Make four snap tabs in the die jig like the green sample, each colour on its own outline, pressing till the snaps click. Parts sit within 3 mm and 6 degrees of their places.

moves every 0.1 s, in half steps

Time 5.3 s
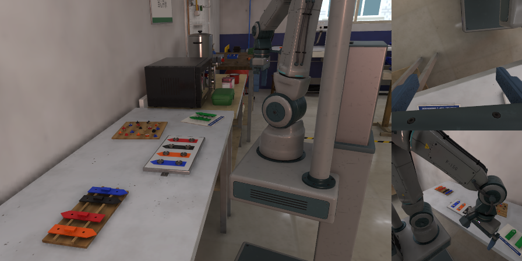C521 R565573556500600500456501410110e580477477

B515501562
B513501556
B512501550
B510501543
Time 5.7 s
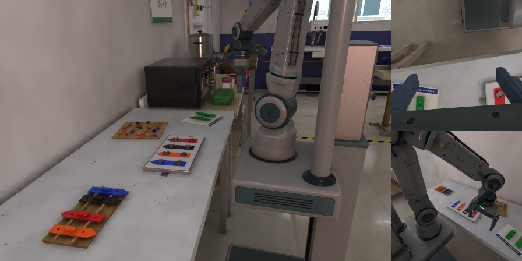C521 R546573553500600501472501404110e574477478

B508501535
B506501526
B505501519
R501500502 B503501510
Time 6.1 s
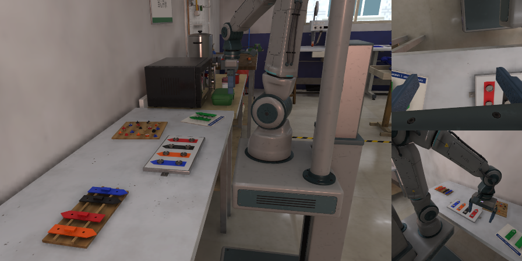C521 R537573551500600501480501402110e571477479

hold
hold
hold
hold
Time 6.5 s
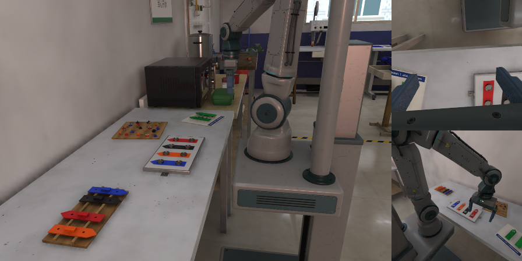C521 R536573551500600501481501402110e570477479

R483498507 B500500500
R462496513500498500500
R430496524
R408494534500496500500
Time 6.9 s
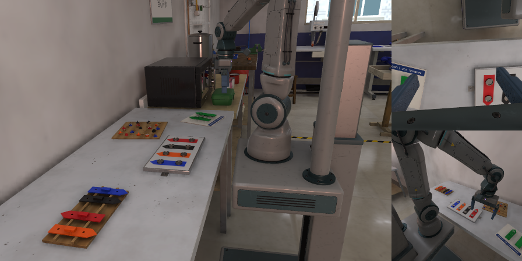C521 R531572553500600500481501402110e564476482

R389492541500494500500
R379490543500494500500
R377490544500496500500
R377490544500496500500
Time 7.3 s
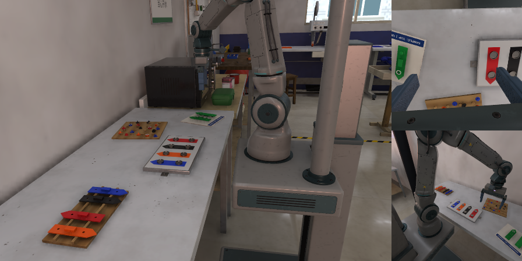C521 R507570561501600500485500401110e543478491

R378490546501494502500
R376490545501494502500
R377490544501496502500
R377492544501496502500
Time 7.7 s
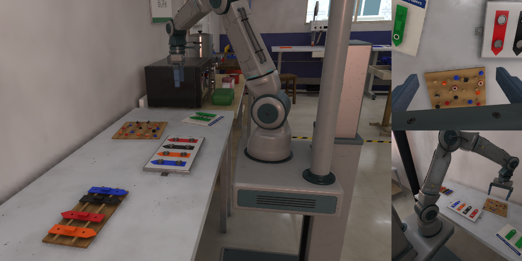C521 R478568571500600500489500401110e524486500

R387492542
R400492537500498500500
R427494528
R453496517
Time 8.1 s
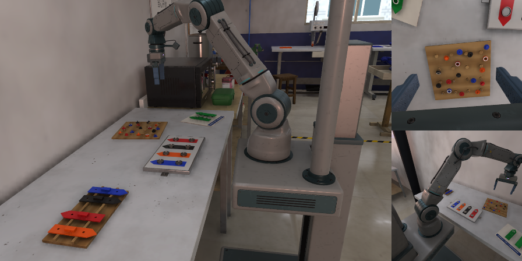C521 R457567579501600499491500400110e509497509

R480496508
hold
R500500500
hold
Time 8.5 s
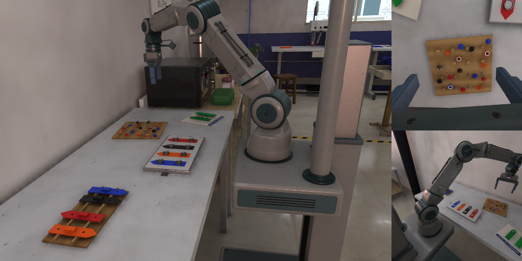C521 R455566580500600500490500400110e507499510

R498502501501500502460
R486512502501504502460
R468528502501510502460
R441552503502518504460
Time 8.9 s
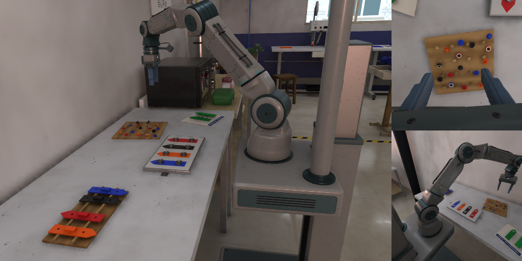C521 R450570580499600500486500401053e506501511

R421572502503524507460
R406586504504530509476e437564511
R401590506504532509500
R398594505504532509500
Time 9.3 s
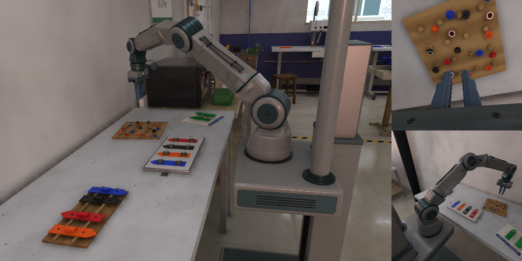C521 R430588581494600503465501406014e494514513

R403594505504530509500
R413592503502520506500
R424586503
R446566505501502502500
